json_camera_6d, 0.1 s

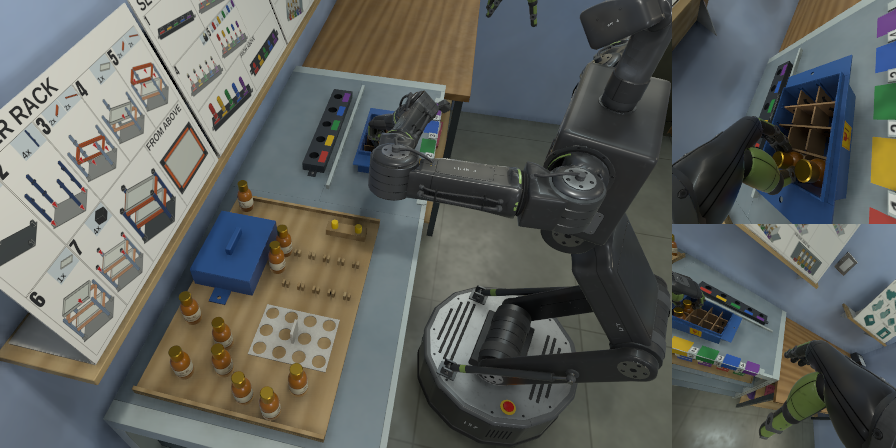R 462 -544 1293, 0 66 75, -88 -36 32, 96, tips 15 -12 123, 21 106 124, 4 106 125, -13 107 122, -28 104 102. L 132 -209 1358, -14 70 70, 52 66 -55, 23, tips 17 -29 124, 24 -65 124, 7 -69 124, -10 -43 58, -22 -42 52. Base. Camera 1778, 0 -66 -75
{"right": {"position": [0.462, -0.544, 1.293], "rotation": [-0.481, 0.657, -0.580, -0.877, -0.360, 0.319], "gripper": 0.096, "thumb": [0.015, -0.012, 0.123], "index": [0.021, 0.106, 0.124], "middle": [0.004, 0.106, 0.125], "ring": [-0.013, 0.107, 0.122], "little": [-0.028, 0.104, 0.102]}, "left": {"position": [0.132, -0.209, 1.358], "rotation": [0.846, -0.288, 0.449, 0.516, 0.656, -0.550], "gripper": 0.023, "thumb": [0.017, -0.029, 0.124], "index": [0.024, -0.065, 0.124], "middle": [0.007, -0.069, 0.124], "ring": [-0.010, -0.043, 0.058], "little": [-0.022, -0.042, 0.052]}, "base": [0.000, 0.000, 0.000]}

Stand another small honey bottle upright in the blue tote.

{"right": {"position": [0.462, -0.544, 1.293], "rotation": [-0.481, 0.657, -0.581, -0.877, -0.360, 0.319], "gripper": 0.096, "thumb": [0.015, -0.012, 0.123], "index": [0.021, 0.106, 0.124], "middle": [0.004, 0.106, 0.125], "ring": [-0.013, 0.107, 0.122], "little": [-0.028, 0.104, 0.102]}, "left": {"position": [0.133, -0.209, 1.357], "rotation": [0.846, -0.288, 0.449, 0.516, 0.656, -0.551], "gripper": 0.034, "thumb": [0.015, -0.022, 0.124], "index": [0.024, -0.071, 0.125], "middle": [0.006, -0.068, 0.125], "ring": [-0.010, -0.040, 0.063], "little": [-0.021, -0.040, 0.058]}, "base": [0.000, 0.000, 0.000]}
